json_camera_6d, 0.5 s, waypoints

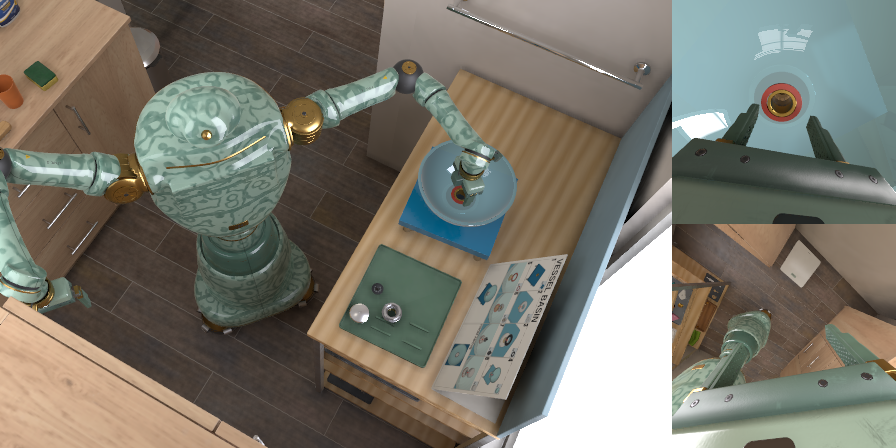R -629 200 1475, -2 42 91, -93 33 -17, 110. L 366 -95 1873, -1 41 91, 27 88 -40, 68. Base. Camera 1808, 2 -42 -91
{"right": {"position": [-0.629, 0.200, 1.475], "rotation": [0.367, 0.848, -0.384, -0.930, 0.326, -0.169], "gripper": 0.110}, "left": {"position": [0.366, -0.095, 1.873], "rotation": [0.962, -0.244, 0.120, 0.272, 0.877, -0.397], "gripper": 0.068}, "base": [0.000, 0.000, 0.000]}

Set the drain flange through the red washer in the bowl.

{"right": {"position": [-0.630, 0.200, 1.475], "rotation": [0.367, 0.847, -0.384, -0.930, 0.326, -0.169], "gripper": 0.110}, "left": {"position": [0.316, -0.051, 1.768], "rotation": [0.804, -0.536, 0.258, 0.594, 0.734, -0.329], "gripper": 0.064}, "base": [0.000, 0.000, 0.000]}
